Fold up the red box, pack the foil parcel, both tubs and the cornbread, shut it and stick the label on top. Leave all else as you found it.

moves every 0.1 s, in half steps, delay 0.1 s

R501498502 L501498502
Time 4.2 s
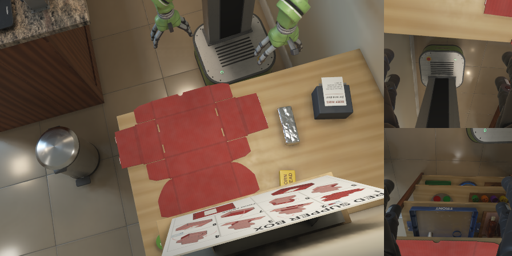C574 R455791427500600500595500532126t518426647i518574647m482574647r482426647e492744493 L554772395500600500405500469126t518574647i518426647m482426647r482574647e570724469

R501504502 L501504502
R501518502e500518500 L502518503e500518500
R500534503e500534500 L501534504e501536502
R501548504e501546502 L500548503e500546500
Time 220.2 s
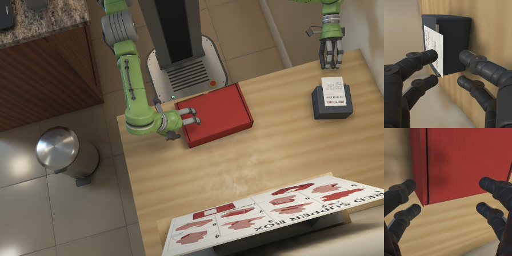C574 R471778330543588520580453537076t518454646i518546647m482546647r482454646e425723392 L605794391501542409499591542025t519521646i518480647m482480647r482521646e531760468

L497500500
L496500498
hold
hold
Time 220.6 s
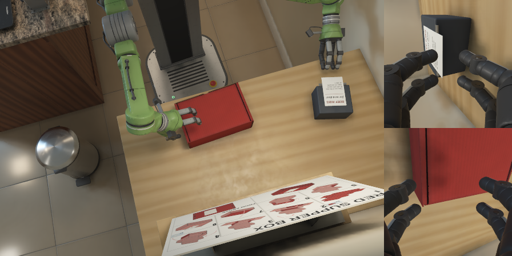C574 R471778330543588520580453537076t518454646i518546647m482546647r482454646e425723392 L605794390501543410499590543025t519521646i518480647m482480647r482521646e530760468

hold
Rt500505500i500495500m500495500r500505500 L499502478
L502506453
Rt500505500i500495500r500505500 L504508442
Rt500505500i500495500m500495500r500505500 L505506446
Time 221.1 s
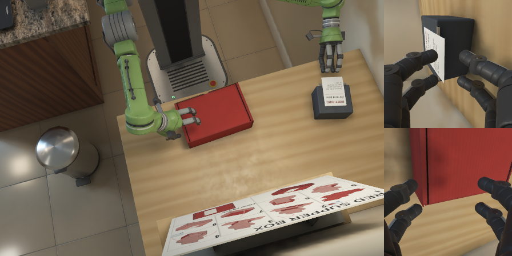C574 R471778330543588520580453537070t518457646i518543647m482543647r482457646e425723392 L605795385501542409499591542025t519521646i518480647m482480647r482521646e532760466

Rt500505500i500495500m500495500r500505500 L502502466
Rt500505500i500495500m500495500r500505500
Rt500505500i500495500m500495500r500505500
Rt500504500i500495500m500495500r500505500
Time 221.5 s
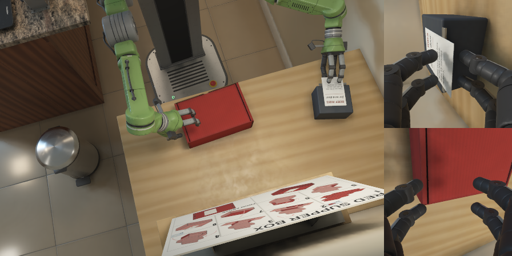C574 R471778330543588520580453537059t518463646i518538647m482538647r482463647e425723392 L606796378501543410499590543025t519521646i518480647m482480647r482521646e534759463

Rt500504500i500495500m500495500r500505500
Rt500504500i500495500m500495500r500505500
R497500500t500504500i500495500m500495500r500505500
Rt500504500i500495500m500495500r500505500
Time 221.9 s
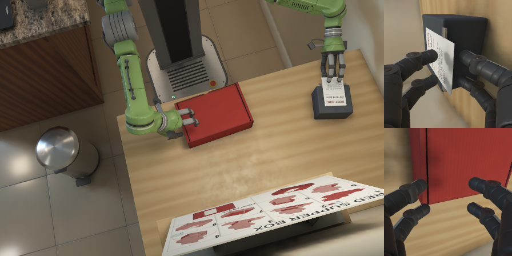C574 R471778330543588520580453537048t518468646i518533647m482533647r482468647e425723392 L606796378501543410499590543025t519521646i518480647m482480647r482521646e534759463

Rt500504500i500495500m500494500r500505500 L500498503
Rt500504500i500495500m500494500r500505500
Rt500504500i500495500m500494500r500505500
Rt500504500i500495500m500494500r500505500
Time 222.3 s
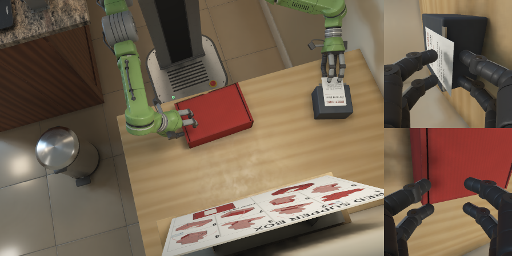C574 R471778330543588520580453537038t518473646i518527647m482527647r482474647e425723392 L606796378501543410499590543025t519521646i518480647m482480647r482521646e534759463

R498500501t500504500i500495500m500494500r500505500
Rt500504501i500495500m500494500r500505500
Rt500504501i500495500m500494500r500505500
Rt500504500i500495500m500494500r500505500
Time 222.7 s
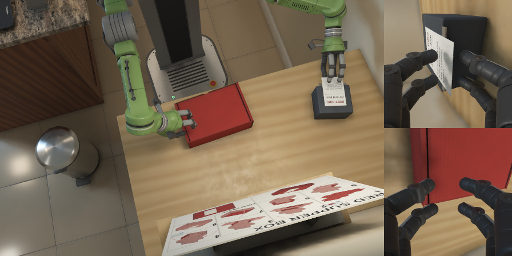C574 R471778330543588520580453537027t518478646i518521647m482520647r482479647e425723392 L606796378501543410499590543025t519521646i518480647m482480647r482521646e534759463

Rt500506500i500495500m500494500r500505500
Rt500506500i500495500m500494500r500505500
Rt500505500i500495500m500495500r500505500
Rt500506500i500494500r500505500 Lt500497500i500503500m500504500r500497500
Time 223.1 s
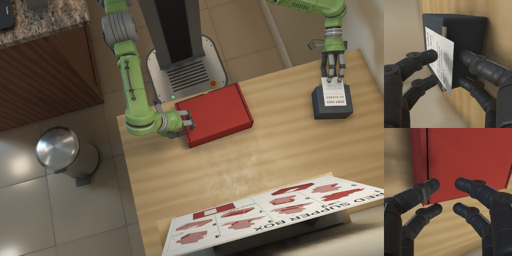C574 R471778330543588520580453537016t518484647i518516647m482513647r482485647e425723392 L606796378501543410499590543025t519521646i518480647m482480647r482521646e534759463

Rt500505498i500493497m500492497r500507497 Lt500496500i500505500m500505500r500496500
Rt500515494i500480491m500479490r500520491 Lt500496500m500506500r500496500
Rt500504499i500494498m500494498r500505498 Lt500496500i500505500m500506500r500496500
Rt500498502i500504503m500505502r500497503 Lt500496500i500505500m500506500r500496500
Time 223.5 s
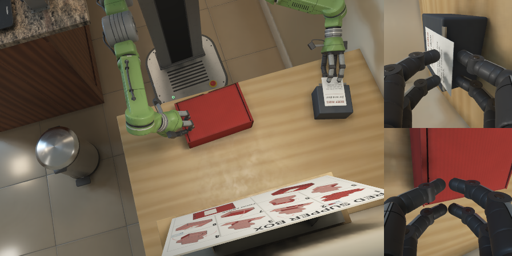C574 R471778330543588520580453537000t518492645i518506644m482505645r482493644e425723392 L606796378501543410499590543018t519517646i518483647m482484647r482518646e534759463

Ri500505503r500497502 Lt500496500i500505500m500506500r500496500
Lt500496500i500505500m500506500r500495500
Lt500496500i500505500m500506500r500495500
Lt500496500i500505500m500506500r500495500
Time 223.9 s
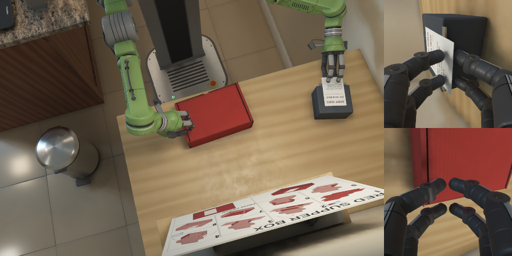C574 R471778330543588520580453537003t518490647i518509647m482509647r482490647e425723392 L606796378501543410499590543008t519513646i518488647m482490647r482513646e534759463

Lt500496500i500505500m500501499r500495500
Lt500496500i500505500r500495500
Lt500496500i500501500m500500499r500495500
Lt500499500i500503499m500502499r500499499
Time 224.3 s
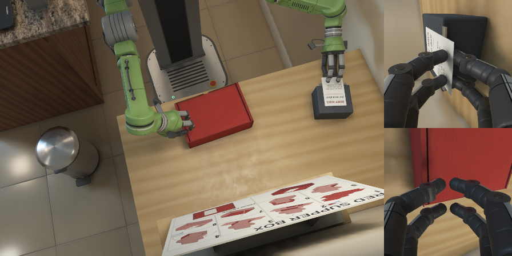C574 R471778330543588520580453537003t518490647i518510647m482510647r482490646e425723392 L606796378501543410499590543001t519509647i518492647m482492647r482509647e534759463

Lt500487493i500522488m500521489r500481490
Lt500477485i500537474m500537476r500467477
Lt500470479i500545464m500543466r500458467
L497498502i500543465m500542467
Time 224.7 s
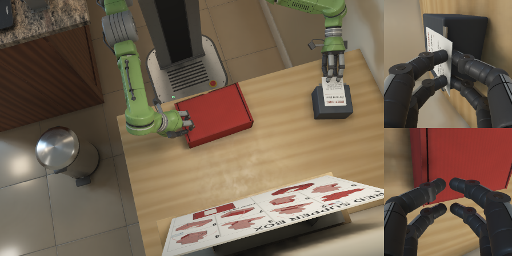C574 R471778330543588520580453537003t518490647i518510647m482510647r482490646e425723392 L606796378501542409499591542000t519506646i518493647m482494646r482506646e535759463

L498484507t500473481i500542466m500541468r500461469
L497466510i500542467
L498446517m500540469
L496432518t500474483
